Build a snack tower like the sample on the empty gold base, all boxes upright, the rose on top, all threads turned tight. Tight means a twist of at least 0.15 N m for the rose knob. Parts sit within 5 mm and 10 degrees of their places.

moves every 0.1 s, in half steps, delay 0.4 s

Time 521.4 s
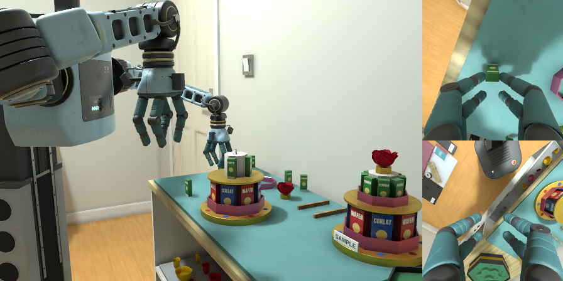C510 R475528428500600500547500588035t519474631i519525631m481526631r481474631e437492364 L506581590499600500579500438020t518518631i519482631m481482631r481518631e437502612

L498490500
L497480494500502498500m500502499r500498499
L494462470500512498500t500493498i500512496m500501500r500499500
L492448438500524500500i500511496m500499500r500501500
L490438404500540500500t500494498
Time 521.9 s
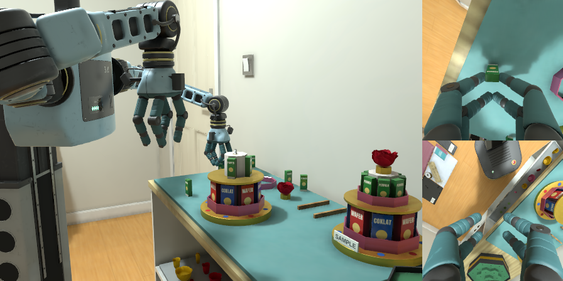C510 R475528428500600500547500588035t519474631i519525631m481526631r481474631e437492364 L506581590499600500579500438017t518516630i519483630m481493627r481507627e437502612

L489434378500552500500i500510497m500499500r500501500
L487434365500560500500m500499500r500501500
L485434359500562500500
L484436357500564500500e575466473
L484438357500564502500i500511496r500499500e588456463
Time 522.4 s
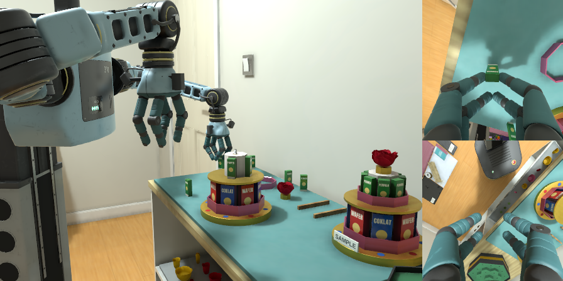C510 R474528428500600500547500588035t519474631i519525631m481526631r481474631e437492364 L505573580500600500569500428017t518516630i519483630m481492627r481508627e437501612

L484438357498564502500m500501500e593450454
L483440357498564502500e596446442
L484440355498564500500e595450434
L482442355498564500500e595448420
L482446353498564500500
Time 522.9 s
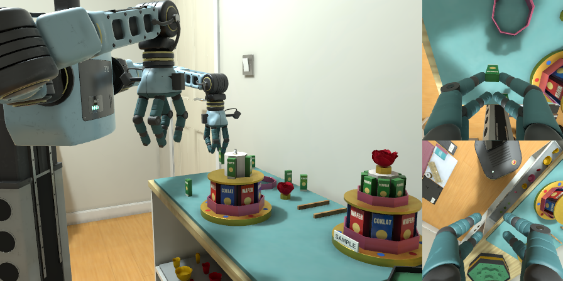C510 R475528428500600500547500588035t519474631i519525631m481526631r481474631e437492364 L503560552500600501533501405017t518516630i519483631m481491627r481508627e449496608

L484452353498562500500
L485466365498556500500i500510497m500499501r500501501
L488484383498548502500
L490504415498534502500r500501500
L493518444498520500500t500495499i500509497m500499500r500501500
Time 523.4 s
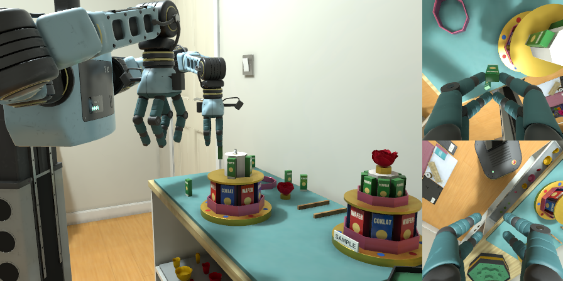C510 R475528428500600500547500588035t519474631i519525631m481526631r481474631e437492364 L501548524501600501489501401017t518516630i519483630m481492627r481508627e468486595

L494518470m500499500
Lr500501500
Li500508497m500499500r500502500
L498500500498500500500t500496499i500508498m500498501r500502501
Li500507498
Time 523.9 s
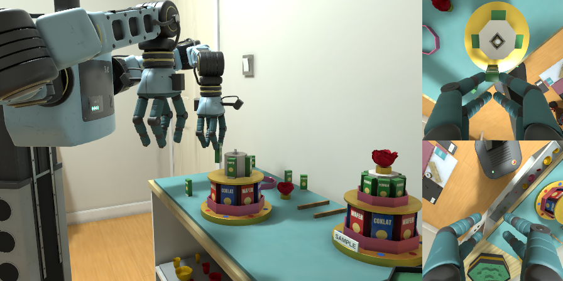C510 R475529428500600500547500588035t519474631i519525631m481526631r481474631e437492364 L499547504500600501463501407017t518516631i519483631m481491628r481509628e481482578

hold
L500506500498500498500r500501500
L502516500497502494500t500496499i500506498m500499500e499500504
L506526499495502493500m500498500r500501500
L512528497495502493500t500497499
L514524496497500494500t500496499m500499500
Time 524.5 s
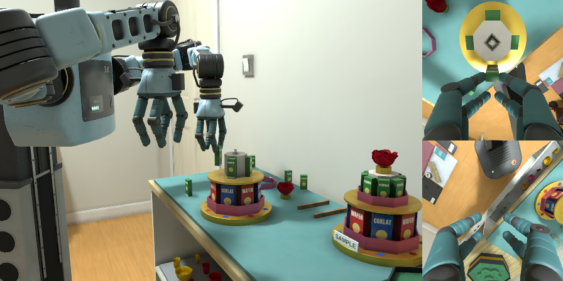C510 R475528428500600500547500588035t519474631i519525631m481526631r481474631e437492364 L499548503500600500462500407018t518516631i519482631m481489629r481511629e482482577

L513516494i500507498m500501500
L510510497t500495498i500508497r500499499
L506506497m500502499
L504504498t500498499i500504499m500501500r500499500
L500504500t500500501i500500501m500499500r500501500
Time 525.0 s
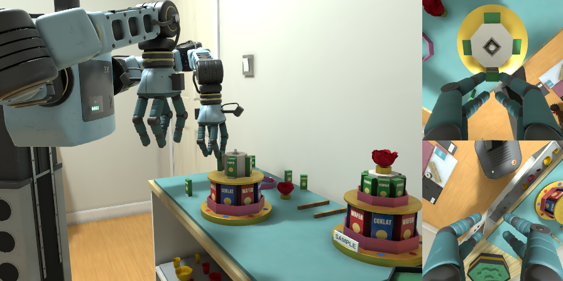C510 R475528428500600500547500588035t519474631i519525631m481526631r481474631e437492364 L501553502504600498461500408018t518517631i519482631m481487629r481512629e482484577

Lt500502500i500498500m500496500r500503501
Lt500504500i500496500m500494501r500505501
Lt500508499i500492499m500491501r500509501
Lt500507500i500494500m500491502r500510502
Lt500504500i500497500m500493501
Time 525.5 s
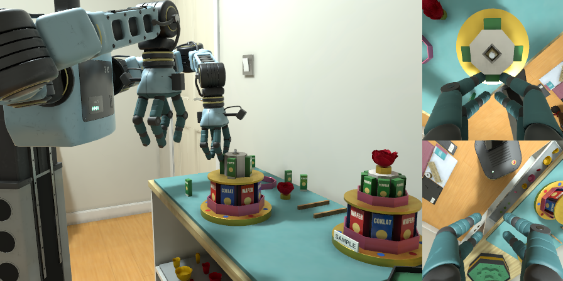C510 R475528428500600500547500588035t519474631i519525631m481526631r481474631e437492364 L503554502505600498461500408019t518517631i519482631m481489629r481511628e483484576

Lm500495501r500505501
hold
Lr500502500
hold
Lm500499500
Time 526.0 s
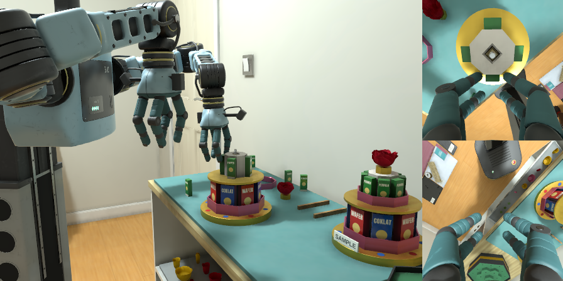C510 R475528428500600500547500588035t519474631i519525631m481526631r481474631e437492364 L503554502505600498461500408034t518525631i519475631m481478630r481521630e483484576

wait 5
L498500502
hold
hold
L494488503500500502500
L491474505502500504500
L485452508503498506500
L477440513505496509500
L469442530506482513500
L464460549506466517500
L460500569507448523500
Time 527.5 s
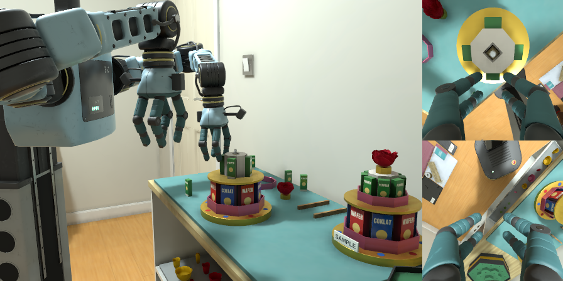C510 R475528428500600500547500588035t519474631i519525631m481526631r481474631e437492364 L502553502504600498462500408034t518525631i519475631m481475631r481525631e483484576

L460540585506434530500e463526563
L461574593504428534500e458542570
L461590595500424534500e445550579
L461596593498424534500
L463596589494426533500
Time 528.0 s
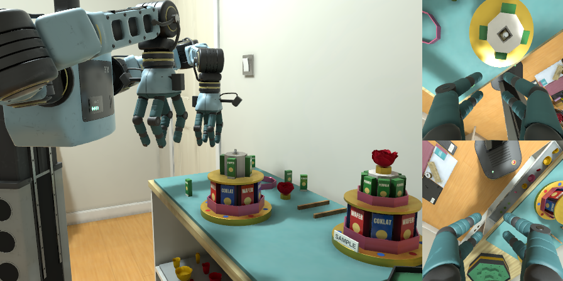C510 R474528428500600500547500588035t519474631i519525631m481526631r481474631e437492364 L496545510493600501480500402034t518525631i519475631m481475631r481525631e477483584

L468588581493432529500
L472578568493442523500
L480564549494458515500
L486550532495472511500
L492530517
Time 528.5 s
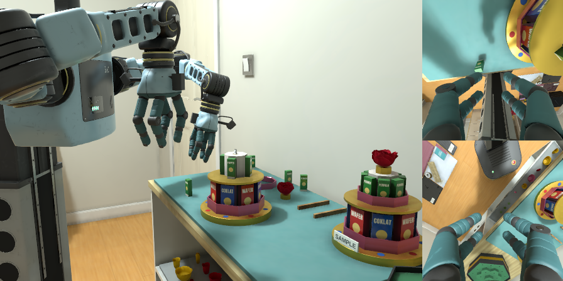C510 R475528428500600500547500588035t519474631i519525631m481526631r481474631e437492364 L488561527473596492527499404034t518525631i519475631m481475631r481525631e467491597

hold
hold
hold
L498500498
hold
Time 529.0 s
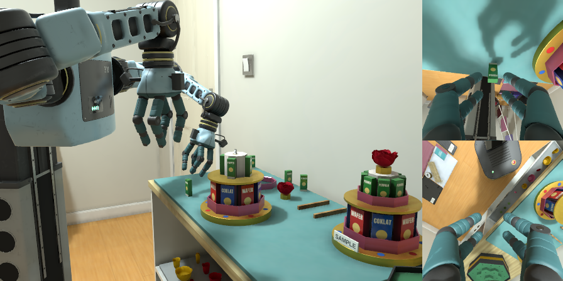C510 R475528428500600500547500588035t519474631i519525631m481526631r481474631e437492364 L484574536466591478554500416034t518525631i519475631m481475631r481525631e457498604

L498502496500506500500
L499508494500514498500
L501514492500518498500
L501520494
L500526496500508500500
L498534500
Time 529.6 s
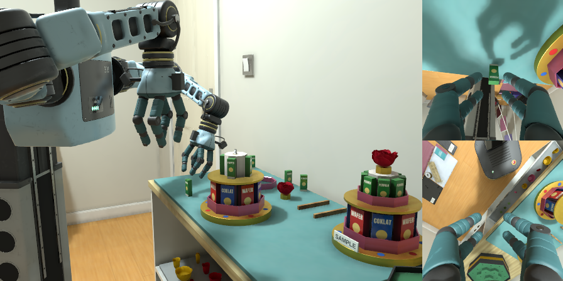C510 R475528428500600500547500588035t519474631i519525631m481526631r481474631e437492364 L484575536465591478553500415034t518525631i519475631m481475631r481525631e457498604

L498534500t500498500i500503500m500503500r500498500
L498530500t500495498i500508498m500508498r500493498
L498520500t500495500i500505500m500505500r500496500
Li500504501m500504501r500497501
Lt500497501i500503501m500503501r500498501
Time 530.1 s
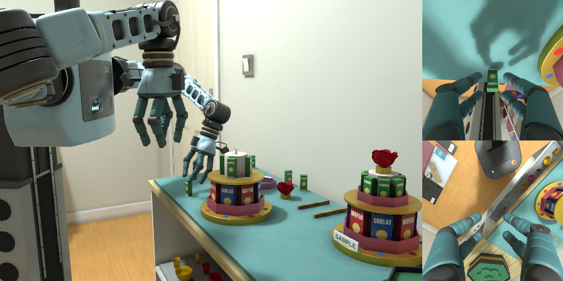C510 R475528428500600500547500588035t519474631i519525631m481526631r481474631e437492364 L485581535464591481547500412033t518525631i519476631m481476631r481524631e462500602

Lt500496501r500497501
Lt500499499i500502499m500503499r500498499
Lt500496499i500507498m500508498r500493498
L498494500t500493497i500512495m500513495r500488495
L498486500t500492497i500513495m500514494r500486495
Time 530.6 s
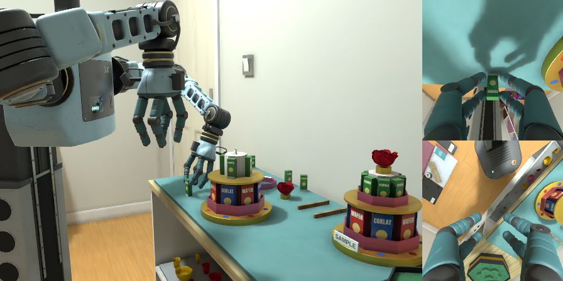C510 R475528428500600500547500588035t519474631i519525631m481526631r481474631e437492364 L485583535464591481547500412020t518518631i519482631m481482631r481519631e462500601

L503470496500490500500
L511454489500472500500t500499500i500503499m500512496r500487496
L522440479502452500500i500499500m500511496r500489496e483482510
L529432470500436500500t500506503i500488505m500499501r500498501e481480510
L534430466500426500500i500489505
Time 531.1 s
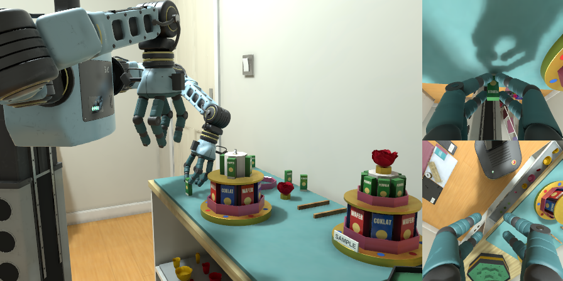C510 R475528428500600500547500588035t519474631i519525631m481526631r481474631e437492364 L485582535464591481547500412000t518511628i519494627m481485630r481518630e462500601

L538430461500422500500
L540430461500420500500r500497500
L540432461500420500500r500496499
L539432459498420500500m500502499
L539432459498420500500m500503499r500496499
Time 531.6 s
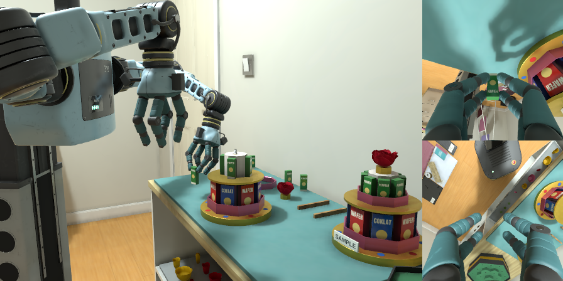C510 R475528428500600500547500588035t519474631i519525631m481526631r481474631e437492364 L490570530474592470576500435013t518515631i519486630m481482631r481518632e458497603

L541432457498420500500
L541436457500420500500m500504499r500496499e518472486
L541446457500424500500e526464479
L539460457500434500500m500505499e531468476
L532482466498446500500e529478476
